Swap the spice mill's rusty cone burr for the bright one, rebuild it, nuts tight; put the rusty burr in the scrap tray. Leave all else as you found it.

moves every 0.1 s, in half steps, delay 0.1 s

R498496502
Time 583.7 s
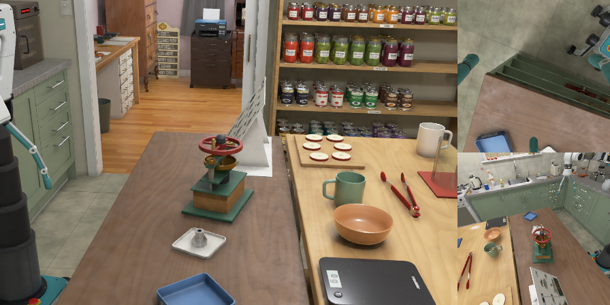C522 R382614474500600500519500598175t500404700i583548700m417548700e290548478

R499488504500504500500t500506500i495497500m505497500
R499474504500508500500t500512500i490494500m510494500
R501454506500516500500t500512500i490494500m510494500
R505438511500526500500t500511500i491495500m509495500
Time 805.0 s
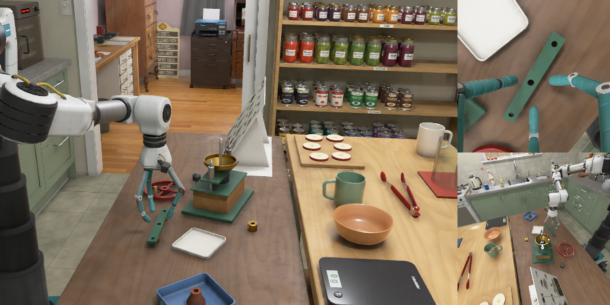C522 R453666543500600499400500507051t500468699i527516699m472516699e403571470

R498524502t500511500i490494500m510494500
Rt500501500i498499500m503498500
Rt500505498i493495497m507495497
Rt500511496i488491495m512492495
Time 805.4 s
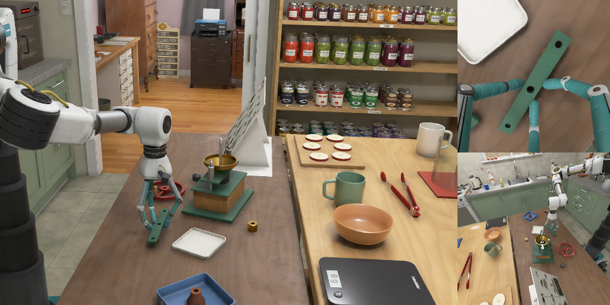C522 R453670543500600500400500507032t500476699i519512699m482511700e403573470

Rt500514496i486490495m514491495
Ri490491496m509491496
Rt500515496i493490497m505490497
Ri496489498m504490498
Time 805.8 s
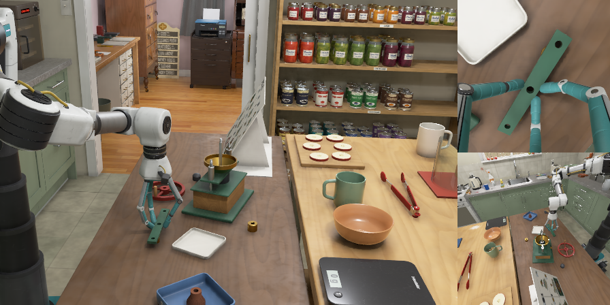C522 R453671543500600500400500507021t500478698i511510697m489510697e403573470

R498490502t500513497m503489498
R498478502
R498452502500502500500t500514496i497488497m503488497
R498420502
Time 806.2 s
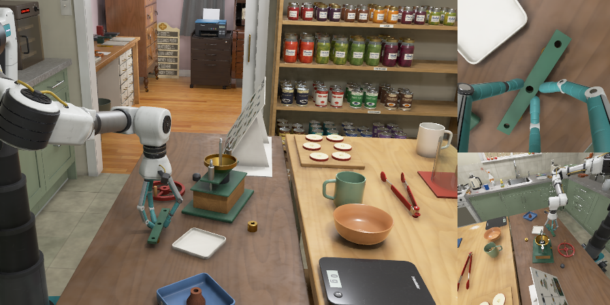C522 R453669543500600500400500507022t500477699i511509698m489508697e403572470

R501388506500504500500i498489498m502489498e499450486
R506364509500506500500e504438489
R514354519500510500500i499488497m501489498
R523352530500512500500
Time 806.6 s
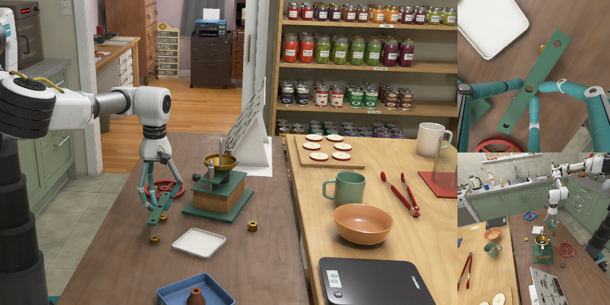C522 R454648544500600500401500511022t500476699i512508698m488508698e404563468

R535358546500514500500
R548368559500514500500
R563384572498514500500t500516495i500489498m500489498
R576402586498514502500
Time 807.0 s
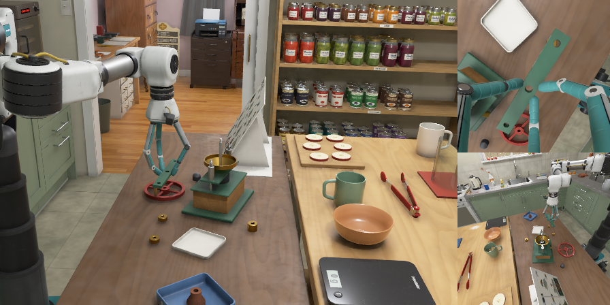C522 R462626553501600500402501519022t500476699i512507697m488507698e412555476

R587424598500516500500
R593446607500516500500e574468613
R596466610500514498500
R596478610500512498500
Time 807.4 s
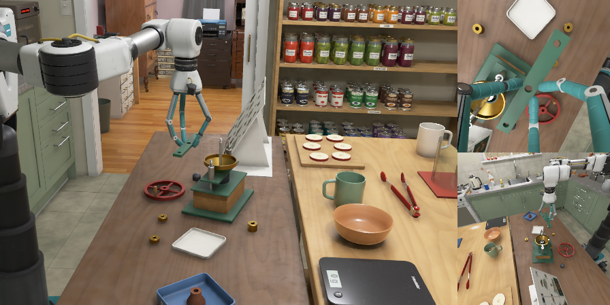C522 R475616567499600500404499527022t500476699i512507697m488507698e425549495

R588490602500510498500
R577498588500508498500
R555506564500506498500
R533516538
